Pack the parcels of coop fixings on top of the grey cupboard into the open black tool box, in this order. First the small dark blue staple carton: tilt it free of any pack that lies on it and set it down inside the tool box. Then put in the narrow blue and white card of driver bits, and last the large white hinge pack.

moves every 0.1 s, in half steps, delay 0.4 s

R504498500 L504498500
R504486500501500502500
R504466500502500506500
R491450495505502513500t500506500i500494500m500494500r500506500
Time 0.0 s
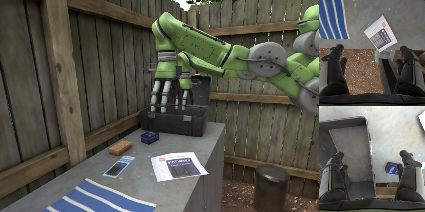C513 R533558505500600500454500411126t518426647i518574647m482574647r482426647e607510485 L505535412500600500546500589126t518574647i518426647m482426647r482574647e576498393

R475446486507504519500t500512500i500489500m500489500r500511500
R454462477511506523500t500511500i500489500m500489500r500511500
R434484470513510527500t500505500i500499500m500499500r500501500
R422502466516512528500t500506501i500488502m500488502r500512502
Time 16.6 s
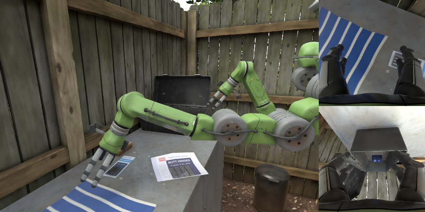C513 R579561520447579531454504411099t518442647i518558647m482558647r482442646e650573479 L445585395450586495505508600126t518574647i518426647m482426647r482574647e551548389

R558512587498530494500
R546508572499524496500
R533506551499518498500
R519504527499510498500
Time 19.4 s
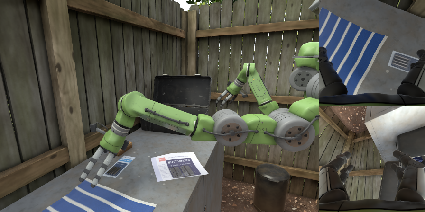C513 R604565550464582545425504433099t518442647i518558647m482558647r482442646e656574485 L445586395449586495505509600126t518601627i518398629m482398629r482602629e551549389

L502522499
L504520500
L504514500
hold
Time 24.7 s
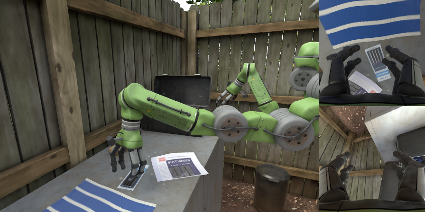C513 R604565550464582545425504433099t518442647i518558647m482558647r482442646e656574485 L469587394487599490420496560054t518537646i518468646m482468646r482532646e552545390

L504506516510476492500
L504512511507484495500
L504510505
hold
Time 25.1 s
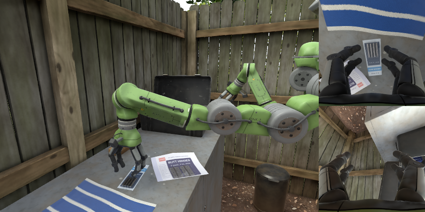C513 R604565551464582545425504433099t518442647i518558647m482558647r482442646e656574485 L469588399496600496408498539054t518535646i518466646m482466646r482534646e547540391

hold
hold
L502512499
L502526499
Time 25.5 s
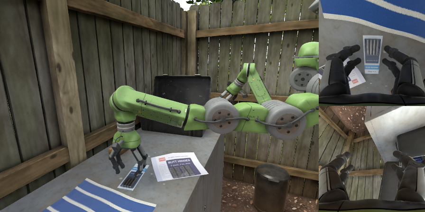C513 R604565550464582545425504433099t518442647i518558647m482558647r482442646e656574485 L470590401500600500404500529055t518536646i518465646m482465646r482535646e545539391

L504536499
L504538499
L502534499
L503526501
L504514500
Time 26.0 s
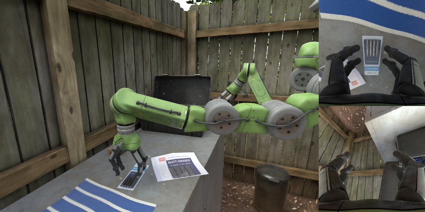C513 R604565550464582545425504433099t518442647i518558647m482558647r482442646e656574485 L469593401500600500405500530055t518536646i518465646m482465646r482536646e545540391

hold
hold
hold
Lt500497500i500502500m500502500r500497500
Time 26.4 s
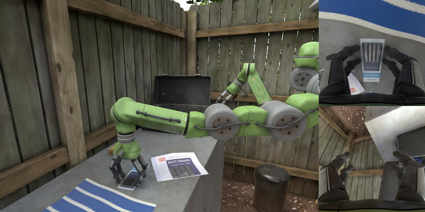C513 R604565550464582545425504433099t518442647i518558647m482558647r482442646e656574485 L469600401500600500405500530055t518536646i518464646m482465646r482536646e546544391

Lt500492500i500508500m500508500r500492500
Lt500488500i500512500m500511500r500488500
Lt500488500i500512500m500512500r500488500
Lt500499500i500501500m500504500r500496500
Lt500489496i500516495m500516495r500484495
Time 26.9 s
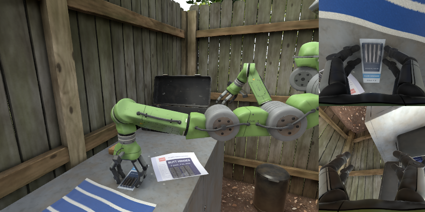C513 R604565551464582545425504433099t518442647i518558647m482558647r482442646e656574485 L469601401500600500405500530053t518534646i518465646m482465646r482535646e546545391

Lt500478491i500532488m500532488r500469488
Lt500470487i500543480m500543480r500457480
hold
hold
hold
